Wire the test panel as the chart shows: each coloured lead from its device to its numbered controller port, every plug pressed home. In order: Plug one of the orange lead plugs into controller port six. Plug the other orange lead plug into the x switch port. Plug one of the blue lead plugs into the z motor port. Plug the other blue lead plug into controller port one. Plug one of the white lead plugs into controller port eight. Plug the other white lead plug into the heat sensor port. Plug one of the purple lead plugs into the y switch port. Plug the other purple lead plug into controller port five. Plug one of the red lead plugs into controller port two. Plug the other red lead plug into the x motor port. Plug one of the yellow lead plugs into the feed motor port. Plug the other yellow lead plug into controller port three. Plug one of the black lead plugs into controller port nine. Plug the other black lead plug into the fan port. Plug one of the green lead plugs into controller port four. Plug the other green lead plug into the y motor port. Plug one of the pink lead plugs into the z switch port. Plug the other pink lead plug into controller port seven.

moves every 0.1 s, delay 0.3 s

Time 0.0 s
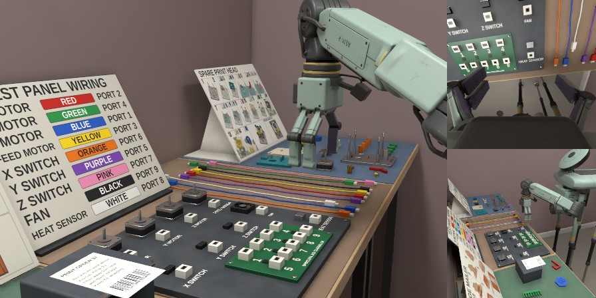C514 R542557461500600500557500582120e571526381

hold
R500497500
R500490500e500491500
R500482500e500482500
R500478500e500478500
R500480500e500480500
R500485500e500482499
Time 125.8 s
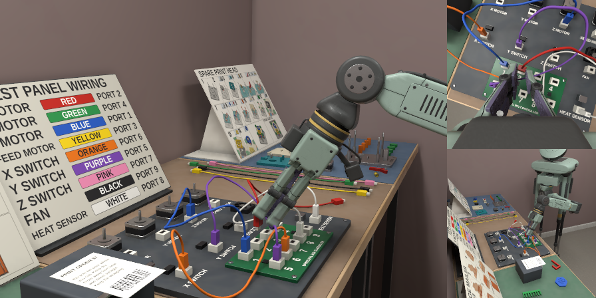C514 R518571435447585508514500599015e632548403

hold
R499504500501500500500
R499508500
R499508500501500500500
R499507500e501501499
R499506500
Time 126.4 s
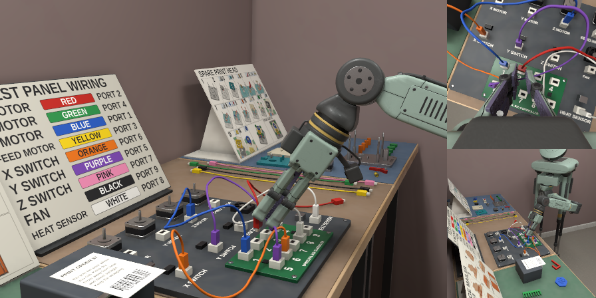C514 R518572435447585508514499599015e632549403

R500505500
R500505500
R500506500
R500507500
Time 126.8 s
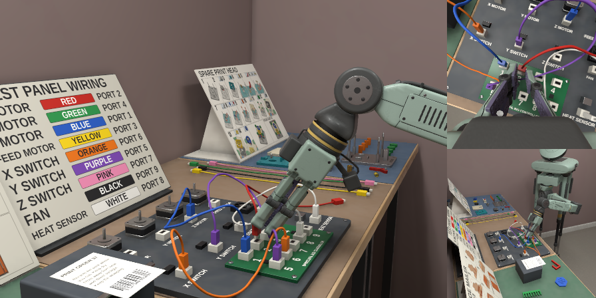C514 R518575435447585509514499599015e632550403

R499509500
R499512500
R499513500
R498515500
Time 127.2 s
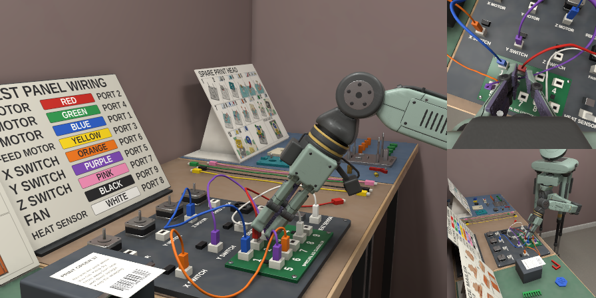C514 R518577435447584509514499599015e633551403

R498513501
hold
hold
R499509500
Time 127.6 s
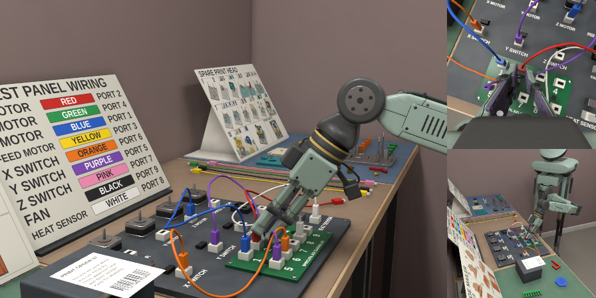C514 R518578435446583509515499599015e633553403

R499505500
R499503500
R499501500
hold
hold
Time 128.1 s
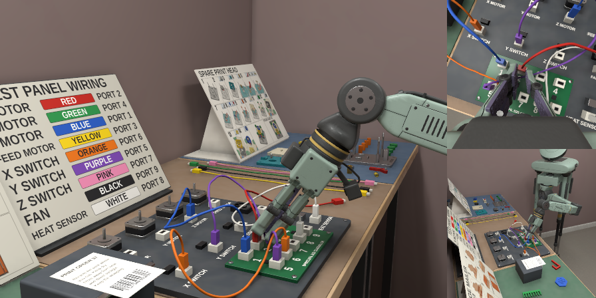C514 R518578435446584509514499599015e633553403

R500501500501500499510
R500501500501500499508
hold
hold
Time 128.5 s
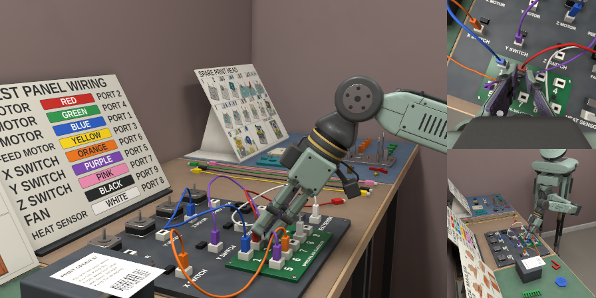C514 R518578435447584509515499599015e633552403

R501496500499500497500
R504490499498500492500
R509481498497500486500e481467507
R513473497497500479500e476456512
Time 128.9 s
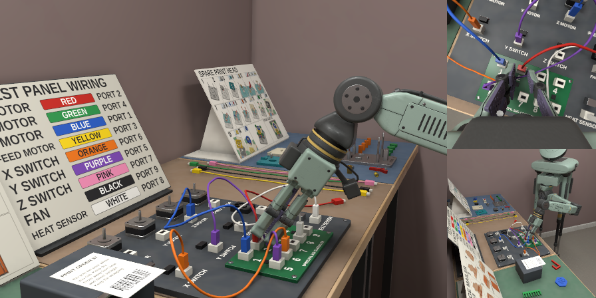C514 R518578435448585509514498599023e632553403

R515461498496499477497
R516448499496499479500
R515441503498498485500e478455522
R512440511500495492500e486459520
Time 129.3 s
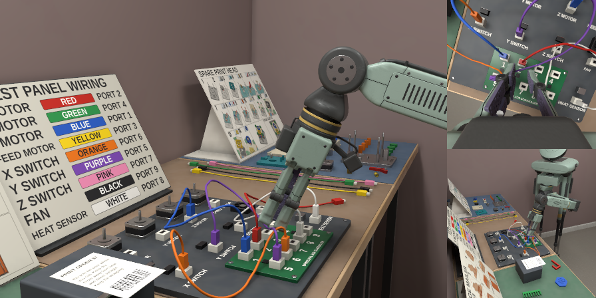C514 R521570434466594506514499599023e625540406

R515456526501492495500e494471514
R522484544502490495500e499486506
R527503555503486493500e499494503
R529510558505482491500e497497503
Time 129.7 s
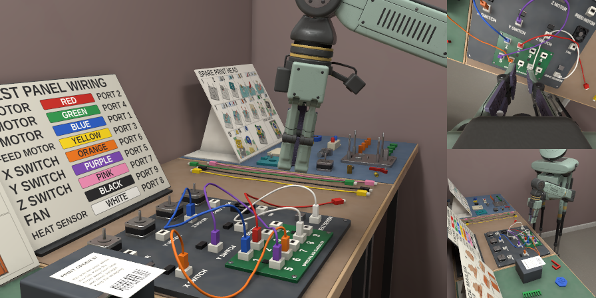C514 R528546436488599503510499600020e616521415

R529512559507478489500e494497505
R528513558508474486500e492497506
R527513556507471484500e491496507
R526513554507470483500e491496508
